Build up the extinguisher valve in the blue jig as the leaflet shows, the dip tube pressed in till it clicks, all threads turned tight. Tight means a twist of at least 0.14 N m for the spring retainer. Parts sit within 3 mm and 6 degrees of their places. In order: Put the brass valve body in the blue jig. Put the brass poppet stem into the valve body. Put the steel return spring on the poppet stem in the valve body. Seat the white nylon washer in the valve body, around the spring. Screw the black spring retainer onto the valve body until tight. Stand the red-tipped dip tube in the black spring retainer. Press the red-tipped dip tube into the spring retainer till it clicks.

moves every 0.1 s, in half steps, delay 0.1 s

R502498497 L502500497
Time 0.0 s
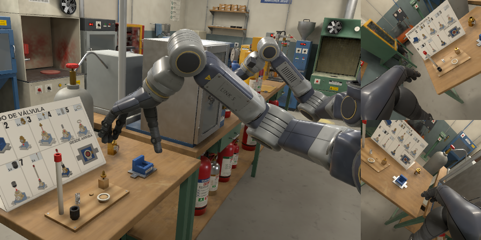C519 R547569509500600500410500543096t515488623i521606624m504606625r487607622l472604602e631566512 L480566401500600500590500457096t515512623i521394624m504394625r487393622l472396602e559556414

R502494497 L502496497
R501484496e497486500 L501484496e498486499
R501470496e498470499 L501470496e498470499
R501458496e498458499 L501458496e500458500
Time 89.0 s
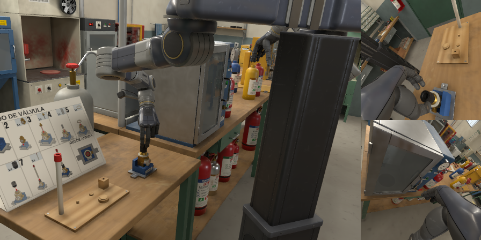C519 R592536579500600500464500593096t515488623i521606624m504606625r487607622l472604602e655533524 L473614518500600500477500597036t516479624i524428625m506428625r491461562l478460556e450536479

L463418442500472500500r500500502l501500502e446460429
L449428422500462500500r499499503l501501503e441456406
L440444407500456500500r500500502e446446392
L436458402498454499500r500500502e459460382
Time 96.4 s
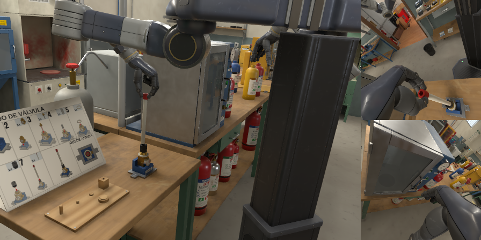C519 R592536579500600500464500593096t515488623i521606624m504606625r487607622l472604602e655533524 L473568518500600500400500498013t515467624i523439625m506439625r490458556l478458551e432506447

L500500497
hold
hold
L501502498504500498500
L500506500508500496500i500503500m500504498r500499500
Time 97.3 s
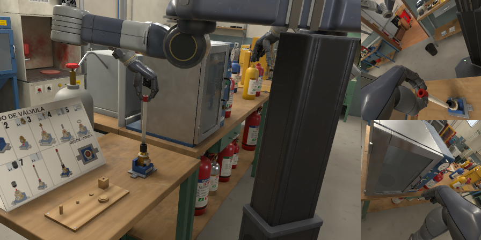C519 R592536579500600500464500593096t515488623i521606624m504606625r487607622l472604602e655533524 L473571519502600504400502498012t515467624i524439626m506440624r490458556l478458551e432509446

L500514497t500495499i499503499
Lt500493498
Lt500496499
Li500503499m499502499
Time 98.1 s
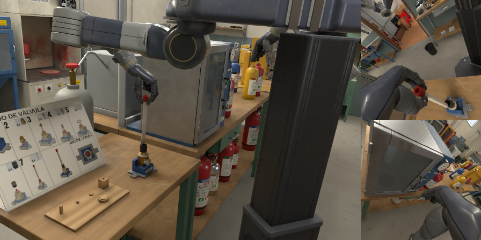C519 R592536579500600500464500593096t515488623i521606624m504606625r487607622l472604602e655533524 L473574518502600504400502498009t515465623i524440625m506442624r490458557l478458552e432510446

Lr500499499
hold
L502498497t501495499l501500499
hold
Lt500498500i500502500m500501500
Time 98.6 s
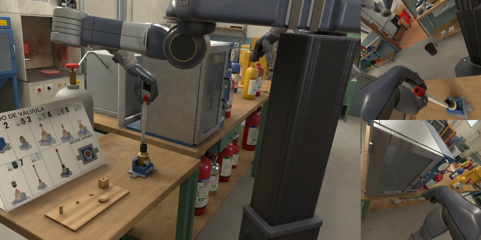C519 R592536579500600500464500593096t515488623i521606624m504606625r487607622l472604602e655533524 L473574518502600504400502498009t515465623i524440625m506442624r490457556l478458552e432510446

L501500498t500501500i500501500m500501500l500500501
Lt500502500i500499500m500498500
Lt500503500i500497500m500497500
Lt500504500i500495500m500495500
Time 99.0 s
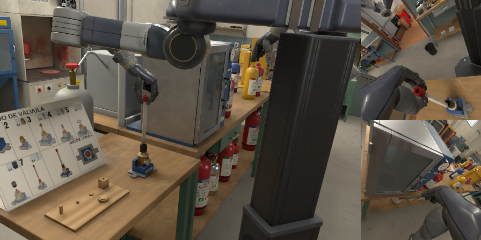C519 R592536579500600500464500593096t515488623i521606624m504606625r487607622l472604602e655533524 L473574519502600504400502498011t515466624i524440625m506441624r490457556l478458552e432510446

L500496497t500508500i500492500m500492500r500501502l500501502
L500484497t500507500i500493500m500492500r500502505l501502503
L500466497500500497500t500506501m500494501r500501504l500501502
L500462497498502486500m501497501r500503504l501502503
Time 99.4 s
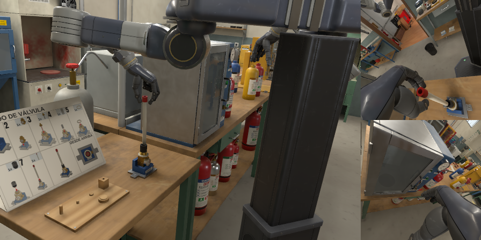C519 R592536579500600500464500593096t515488623i521606624m504606625r487607622l472604602e655533524 L473573519502600504400502498026t515473624i524432625m506433624r490458559l478460554e432510446

L497468498496502469500i500499500r500502504l501502503e499524504
L494480498497500468500e500526507
L496492499499500482500r500500502l500500502e500518507
Lr500500502
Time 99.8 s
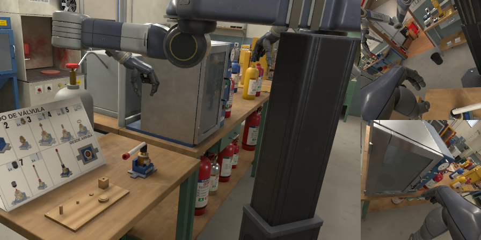C519 R592536579500600500464500593096t515488623i521606624m504606625r487607622l472604602e655533524 L473566518519598501402519498031t514476625i524430625m507430625r490461564l479462557e432512446

hold
Lr500499501l500499501
Lr500499501
hold
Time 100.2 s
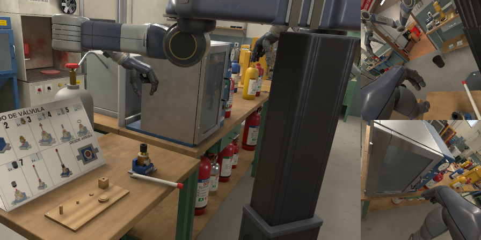C519 R592536579500600500464500593096t515488623i521606624m504606625r487607622l472604602e655533523 L473566518521598501402521499032t514476625i524430625m507430625r490460565l478461558e432513446

hold
Lt509496500i500491501m500497501
Lt536479494i501471499m500484505r500502510l500500502
L502498497t550459480i502447487m499454500r497482543l499497523
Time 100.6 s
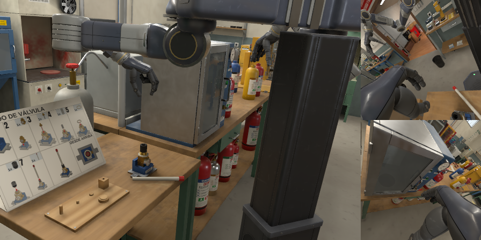C519 R592536579500600500464500593096t515488623i521606624m504606625r487607622l472604602e655533524 L473566519521598501402521499032t517476625i524428625m507429625r490460566l478461559e432513446

Lt541444464i502446478m498437488r493432551l489467544
Lt507440456i501459475m498439474r493400520l483429532
Lt489457466r495417487l482422500
Lt491482485i500494494m499489492r500469486l490457488
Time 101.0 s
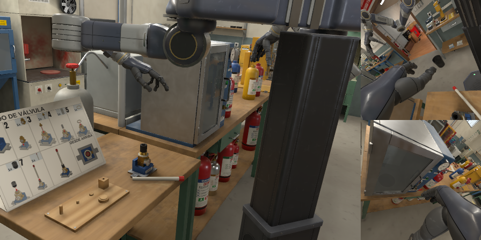C519 R592536579500600500464500593096t515488623i521606624m504606625r487607622l472604602e655533524 L473566518521598501402521498038t571418591i526366606m505363617r484397621l470428605e432513446

Lt495497499i497507507m499505504r500494495l498488491
Lt498512510i492531522m499537519r501517511l500502501
Lt490525513i491562527m500583507r503561513l503526511
Lt479538509i494578516m502592471r506591482l513565501
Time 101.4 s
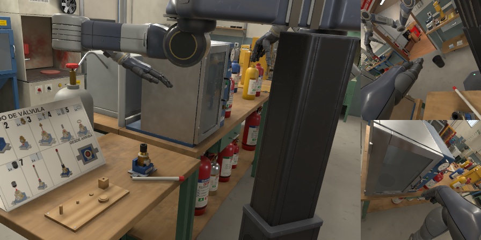C519 R592536579500600500464500593096t515488623i521606624m504606625r487607622l472604602e655533524 L473566518521598501402521498020t558401579i523370610m504363616r483366607l460385592e432513446

Lt468544496i499559503m502562452r506574455l516571471
Lt476531492i501529497r504532451l510546460
Lt484519496i500508498m501504487l506512469
Lt494504497i499501500m501501494
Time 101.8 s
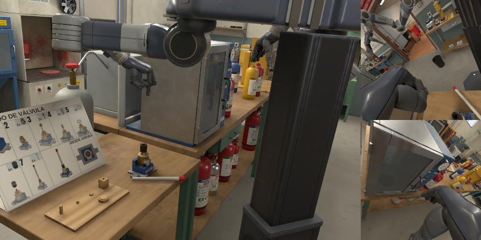C519 R592536579500600500464500593096t515488623i521606624m504606625r487607622l472604602e655533524 L473566518521598501402521498000t529448584i517447626m506456581r490460575l475461572e432513446

Lt496503499i500505499r500500498l501500496
Lt498502503i500499500m500500497
Lt497508524i498481503
Lt496528541i498458503l501500500
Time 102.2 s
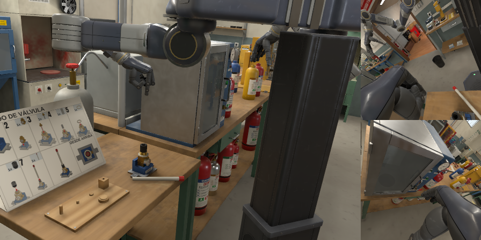C519 R592536579500600500464500593096t515488623i521606624m504606625r487607622l472604602e655533524 L473566518521598501402521498000t521455582i517450625m507457575r490459567l478462561e432513446

Lt495551535i499452498l501500499
Lt496548517i500465495
Lt498531502l501499499
Lt499513498
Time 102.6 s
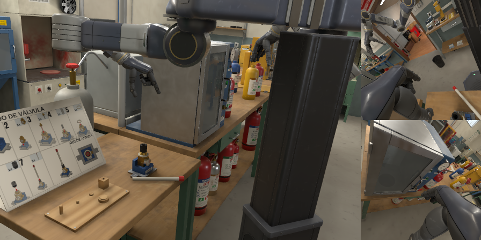C519 R592536579500600500464500593096t515488623i521606624m504606625r487607622l472604602e655533524 L473566518521598501402521498056t516499625i515400625m506457575r490459567l478462560e432513446

Lt500504499
Lt500497501i500502501
L511496496496510502500t500488501i500511501
L522490494492522504500t500488501i500511501
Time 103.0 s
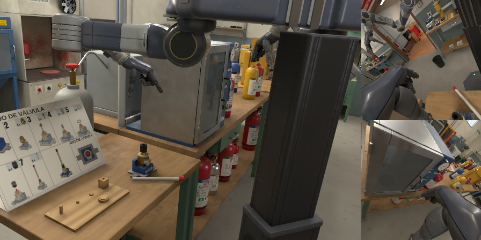C519 R592536579500600500464500593096t515488623i521606624m504606625r487607622l472604602e655533524 L473566518521598500402521499068t515510624i515396624m506457575r490459567l479461559e432513446

L543496490486544509500t500489500i500513500e518480576
L566508485479566514500t500490499i500513500e532480607
L580522483478578519500t500488500i500513500e550490627
L584538481479580522500t500487500i500513500e566496629
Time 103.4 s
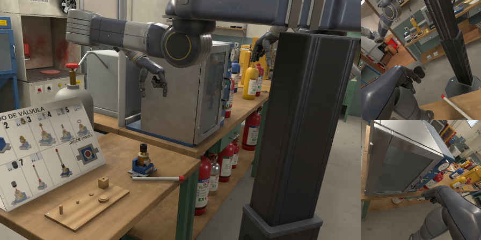C519 R592536579500600500464500593096t515488623i521606624m504606625r487607622l472604602e655533524 L483567515509598482407515535043t515494624i515415625m506457574r490459567l479461559e436510461

L584558478482580527500t500496500i500504500r500500499
L582574474487580528500t501478497i502521497m500500498r500500498l500500499
Re500500500 L575592474491574526500t500498500i500503500m500499500r500500499l500501500e599536602
L565604476495566524500t500498500m500500501e605540586
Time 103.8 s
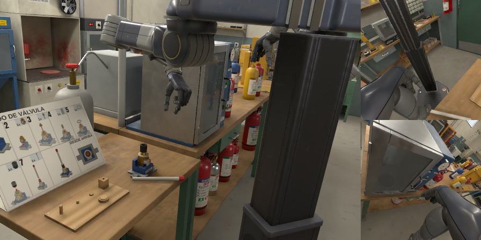C519 R592536579500600500464500593096t515488623i521606624m504606625r487607622l472604602e655533524 L500581510476594475442507581018t515477624i516432624m506457573r490459565l479461559e453513487

L553612480500554520500m500500501r500500501l500500501e598556563
L542618484502542514500e588566543
L531622486502530511500e583566530
L521622488502522507500e574570518
